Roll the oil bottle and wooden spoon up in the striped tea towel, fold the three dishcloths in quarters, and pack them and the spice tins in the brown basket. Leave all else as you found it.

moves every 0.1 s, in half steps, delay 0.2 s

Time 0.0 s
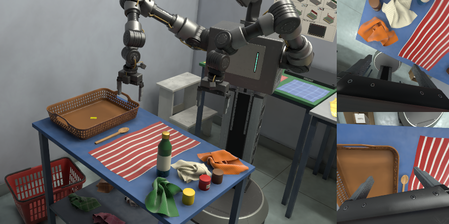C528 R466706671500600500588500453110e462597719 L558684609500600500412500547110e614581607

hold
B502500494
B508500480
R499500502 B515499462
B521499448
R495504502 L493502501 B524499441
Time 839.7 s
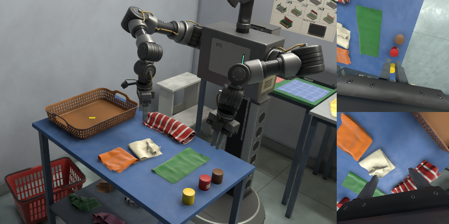C528 R486704622500600500481500598084e469613677 L557693549487599504572512431014e624604554

R553512449498532499500
R553512449498532499500
R553514449499532497500
R552512451499532497500
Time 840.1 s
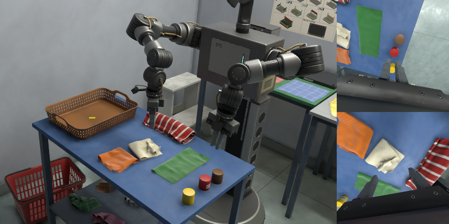C528 R497707611501600499506500600084e477617666 L556693549487599504572512431014e624604554

R551512452498532499500e550514454
R552514451498532499500e556506455
R553514451500532500500e559508457
R553512451501532498500e561516458
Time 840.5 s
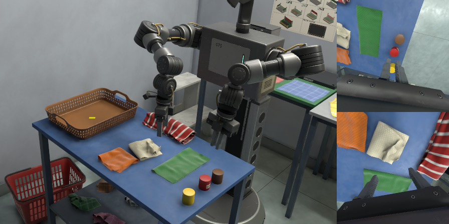C528 R509710600502600499531500595084e487622655 L556693549487599504572512431014e624604554

R551516452499532497500
R544532456498530499500
R539548462500526500500
R536556467500522500500
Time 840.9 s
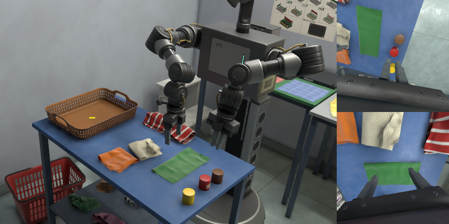C528 R520713589503600499553500585084e500625646 L556693549487599504572512431014e624604554

R532556470500520500500
R522546480498514499500
R508534493
R498528499
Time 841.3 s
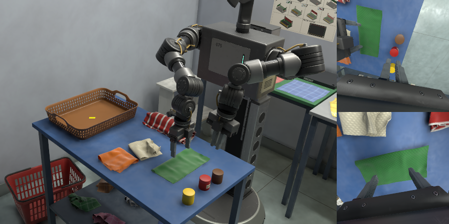C528 R528724581503600499567499574084e512636639 L556693549487599504572512431014e624604554

R497530501
R500528500
R503526499
R500516500
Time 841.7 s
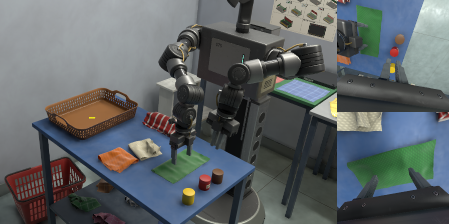C528 R529732581503600498569499573084e514641639 L556693549487599504572512431014e624604554

R500506500
hold
hold
hold
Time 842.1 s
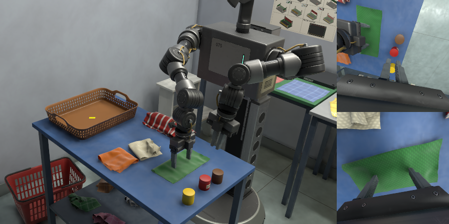C528 R529735580503600498569500573084e515644638 L556693549487599504572512431014e624604554

R500502500
R499504502
R499506502
R500506500
R500506500
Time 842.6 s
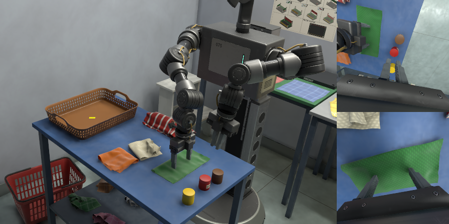C528 R529736580503600498569500573084e515644638 L556693549487599504572512431014e624604554

R500506500
R500506500
R500506500
hold
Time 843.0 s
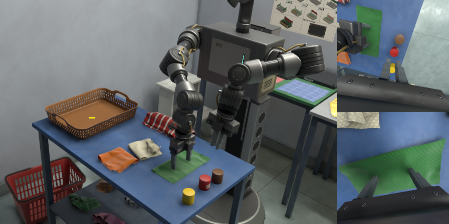C528 R529737580503600498569500573084e515646638 L556693549487599504572512431014e624604554

hold
hold
R500504500502500501490
R500504500500500500490
R502506501500500500490
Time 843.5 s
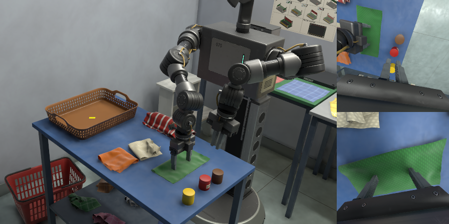C528 R529738580503600498569500573084e515646638 L556693549487599504572512431014e624604554

R499506502500500500490
R499506502501500498490
hold
R500506500500500500497
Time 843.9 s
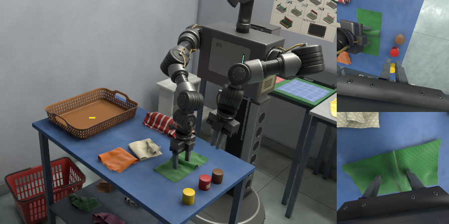C528 R529738580502600498569500573065e516646638 L556693549487599504572512431014e624604554

hold
hold
R501508503
hold
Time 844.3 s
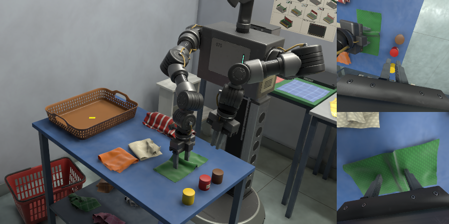C528 R529738580502600497569500573060e516646638 L556693549487599504572512431014e624604554

hold
R500506500500500500503
hold
hold
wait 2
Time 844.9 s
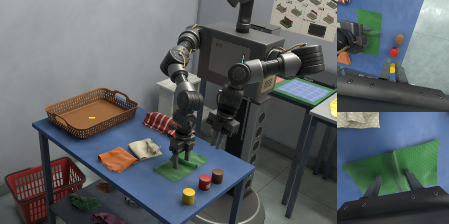C528 R529738580502600497569500572062e516646638 L556693549487599504572512431014e624604554

hold
R501506503501500498490
R501506503501500498490
R500506500500500500490
R502508501500498500490
R502506501500498500490
R500506500500500500490
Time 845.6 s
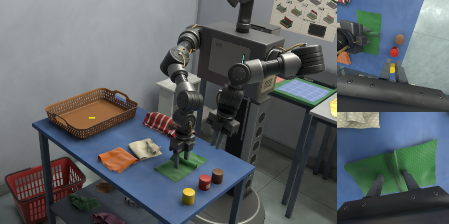C528 R529738580502600497569500573053e516646638 L556693549487599504572512431014e624604554

R500508500500500500497
hold
R499506502
hold
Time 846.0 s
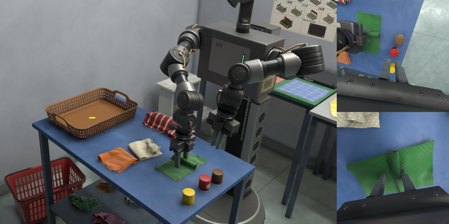C528 R529738580502600497568500573040e516646638 L556693549487599504572512431014e624604554

hold
hold
R499508502
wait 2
R500508500501500498490
R499506502501500498490
R499506502500500500490
hold
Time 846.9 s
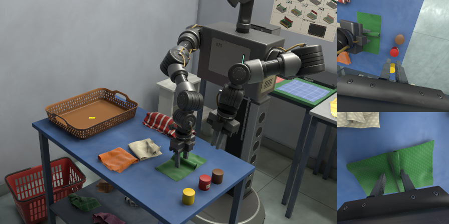C528 R529738580503600498568500573040e516646638 L556693549487599504572512431014e624604554

R502508501502500501490
R502508501502500501490
R502506501501500498496
hold
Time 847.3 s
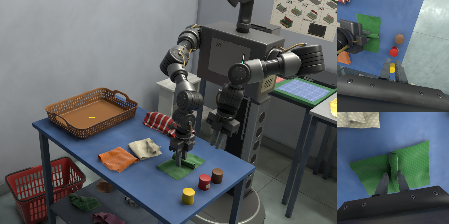C528 R529738580502600498569500573021e516646638 L556693549487599504572512431014e624604554

hold
R499508502500500500500
hold
hold
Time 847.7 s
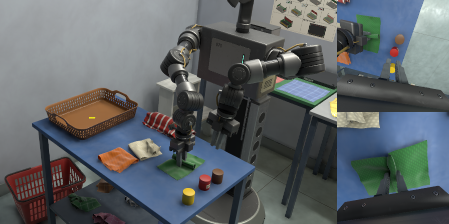C528 R529738580503600498569500573018e516646638 L556693549487599504572512431014e624604554

hold
R500506500500500500491
hold
R500504500
R499504502501500498497
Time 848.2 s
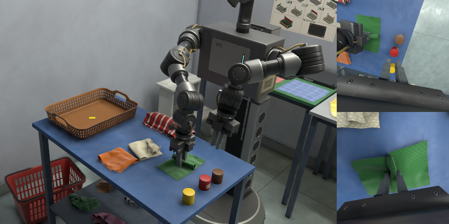C528 R529738580502600498569500573018e516646638 L556693549487599504572512431014e624604554

R499502502
R500502500500500500500
hold
hold
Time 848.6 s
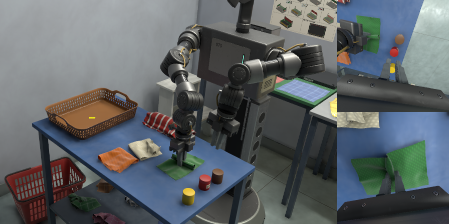C528 R529738580503600498569499573011e516646638 L556693549487599504572512431014e624604554

R499504502500500500495
hold
R500502500
hold
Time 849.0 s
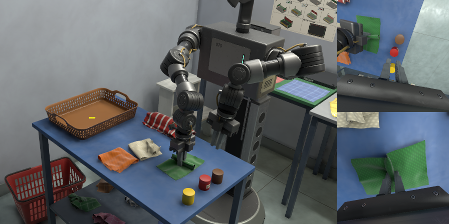C528 R529738580503600498569500573010e516646638 L556693549487599504572512431014e624604554

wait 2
R500488500
R497476501
R497468501
R499466502
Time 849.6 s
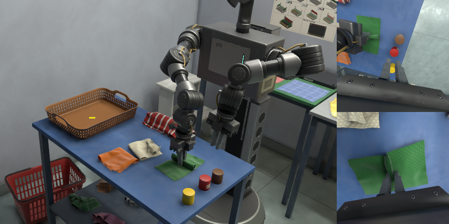C528 R529736580503600498569500573010e516645638 L556693549487599504572512431014e624604554

R498458504498498499500
R496450503
R495446504
R498446504
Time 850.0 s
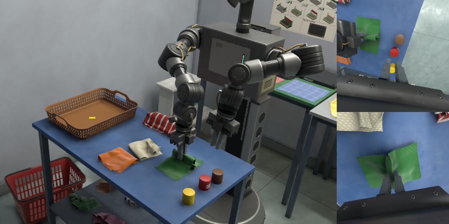C528 R529728581503600497568500573010e513640639 L556693549487599504572512431014e624604554

R498446504499500497500
R495446504e488454509
R486450509e483446516
R476452515498496499500
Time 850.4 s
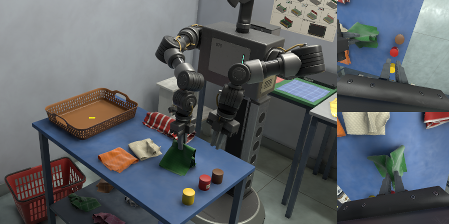C528 R528716581504600496568500573010e510632641 L556693549487599504572512431014e624604554

R473454517
R471456516499496497500
R483474511
R495492504500498500500
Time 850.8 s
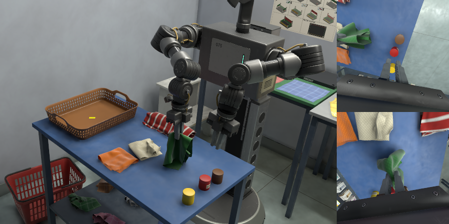C528 R523706584505600495567500575010e504622645 L556693549487599504572512431014e625604554

hold
hold
hold
hold
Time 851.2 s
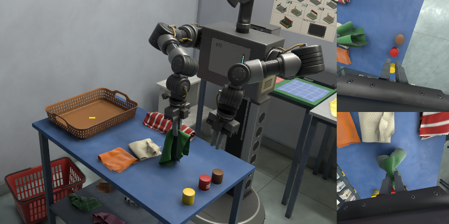C528 R522704585505600495566500576010e502620646 L556693549487599504572512431014e624604554

hold
hold
R500498500
hold
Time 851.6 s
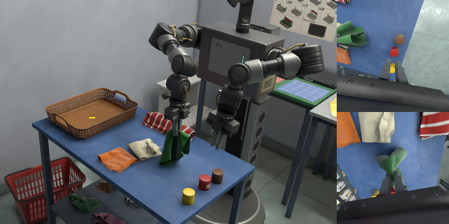C528 R522704585505600495566500575010e502620646 L556693549487599504572512431014e625604554

hold
hold
R499472506498502499500
R500444513497502496500e482452525
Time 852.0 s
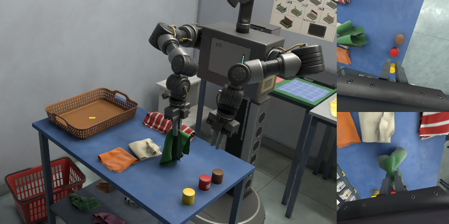C528 R522703585505600495566500575010e502620646 L556693549487599504572512431014e625604554

R499430518496500495500e482440529
R499432518e485450528
R500434516497500496500e486456526
R500432516497500496500e488456527
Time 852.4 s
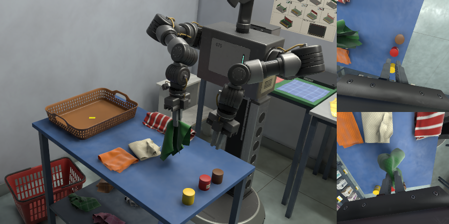C528 R522692588507599493566501575010e499612650 L556693549487599504572512431014e624604554

R500432516497500496500e495446531
R500436516497500496500e499446531
R501460512
hold
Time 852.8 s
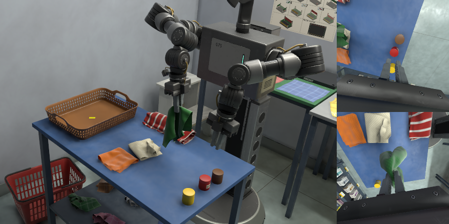C528 R522678591509599491566501575010e497601656 L556693549487599504572512431014e624604554

hold
R499502497
hold
hold
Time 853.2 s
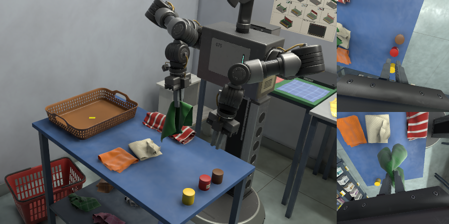C528 R522674592510599490566501575010e497597659 L556693549487599504572512431014e625604554

hold
hold
hold
hold
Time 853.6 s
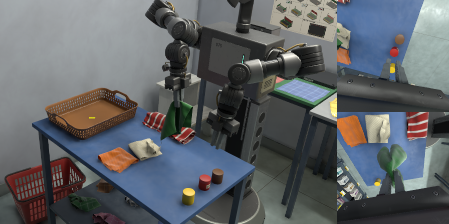C528 R522674592510599490566501575010e497597659 L556693549487599504572512431014e625604554

R499498502
hold
hold
R500500500
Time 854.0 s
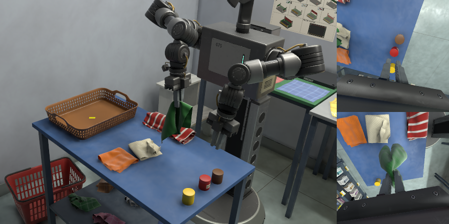C528 R522674592510599490566501575010e497597659 L556693549487599504572512431014e625604554

hold
hold
hold
hold
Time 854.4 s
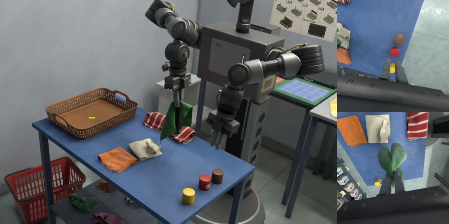C528 R521674592510599490566501575010e497597659 L556693549487599504572512431014e625604554

hold
hold
hold
hold
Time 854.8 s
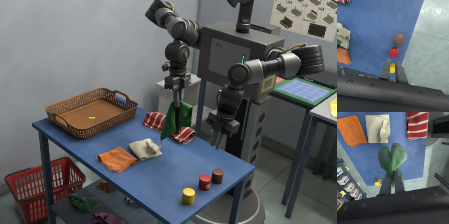C528 R522674592510599490566501575010e497597659 L556693549487599504572512431014e625604554

hold
hold
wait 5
L502496508502516513514
L503492515505534525500
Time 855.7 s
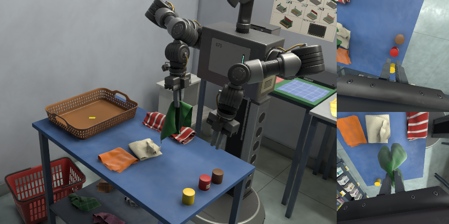C528 R522674592510599490566501575010e497597659 L556693549487599504572512431014e625604554

L507490517506540531500
L507490517505540532500
L507492517504540534500
L504492518502540535500
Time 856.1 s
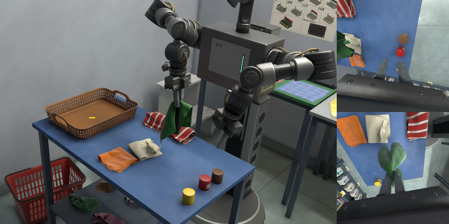C528 R522674592510599490566501575010e497597659 L557691552471595512550526417028e635607552

L504492518499538536500
L504490518498536538500
L506490519498536538500
L506492519495534538500e557532503
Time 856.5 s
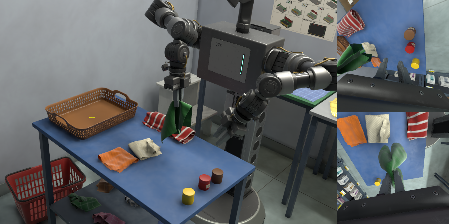C528 R521674592510599490566501575010e497597659 L558690556453585523516534408028e650614550

L500496521496530537500
L493498521497526535500
L492500523497524535500
L492500523497522535500
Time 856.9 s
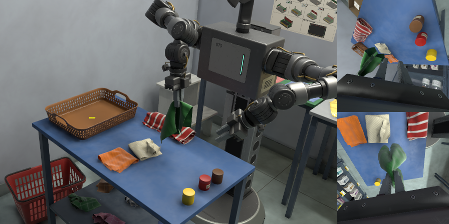C528 R522674592510599490566501575010e497597659 L559688560438571534485532406028e662622550

L492498523497522535500
L494500524494520536500
L495500522494518537500
L493500521494516537500
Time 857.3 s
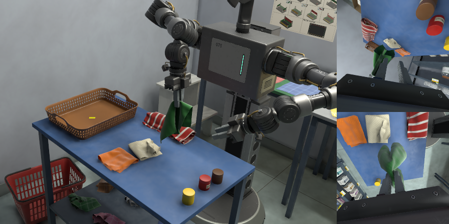C528 R522674592510599490566501575010e497597659 L557688565428554544462522410028e667630550

L493500521494516537500
L493500521494514536500
L495500513497508523500
hold
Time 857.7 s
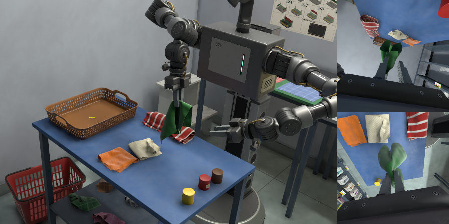C528 R522674592510599490566501575010e497597659 L555688570422536551447504415028e669637550

hold
hold
hold
hold
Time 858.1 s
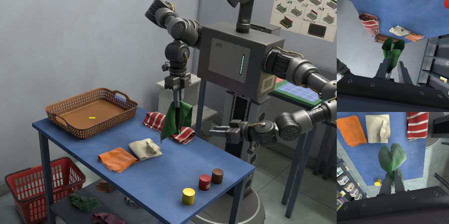C528 R522674592510599490566501575010e497597659 L555688571420531552445500416028e669640550

hold
hold
hold
hold
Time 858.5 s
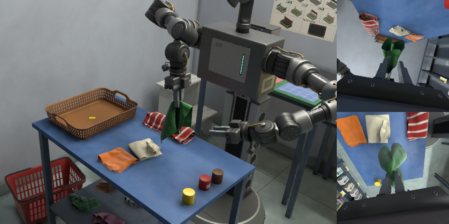C528 R522674592510599490566501575010e497597659 L555688571420531552445500416028e669640550

L483504518501498503496
L469508533503496504500
L460510540503496504500e468508487
L461508538503496504500e467508489
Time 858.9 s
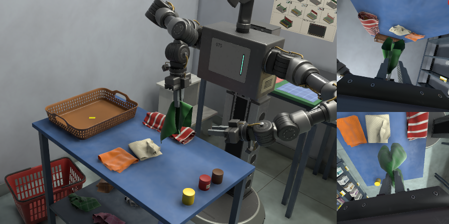C528 R522674592510599490566501575010e497597659 L553689573420530552446500416024e668640550

L460510540503494504500e465512490
L461510538503494504500
L461510538503494504500
L463510535503496504500
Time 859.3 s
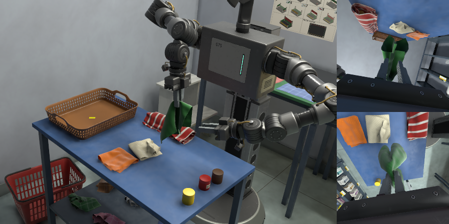C528 R521674592510599490566501575010e497597659 L544691582417527549449500414024e661643548

L466508529
L470508522
L470508518
L474508515500498500500
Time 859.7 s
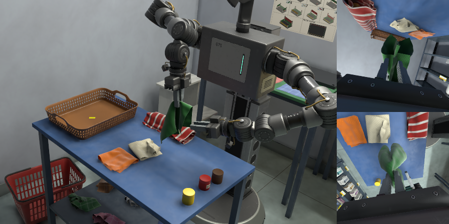C528 R521674592510599490566501575010e497597659 L536693588416525548451500413024e652647546

L484504509
hold
hold
hold
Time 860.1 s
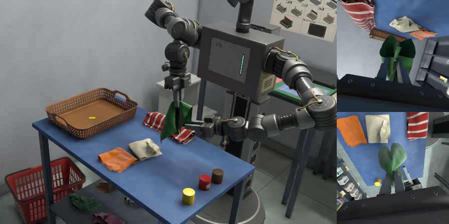C528 R521674592510599490566501575010e497597659 L532694591415524547451500413024e646649546

hold
hold
L500502500
hold
L500500500
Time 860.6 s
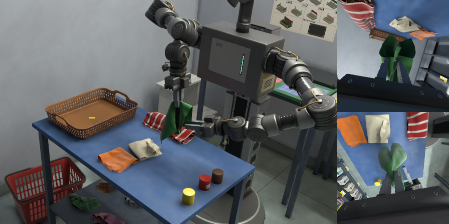C528 R522674592510599490566501575010e497597659 L532694591415524547452500413024e646649546

hold
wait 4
L500500500500500500476
hold
hold
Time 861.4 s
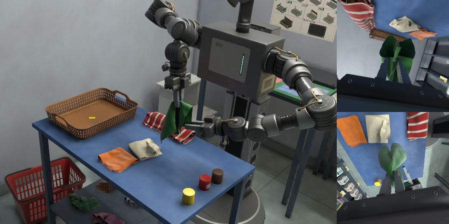C528 R522674592510599490566501575010e497597659 L532695591415524547452500413024e646649546

hold
hold
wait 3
R499490502499500497518 L508494498
R498480504497500496500 L517488493498502499500
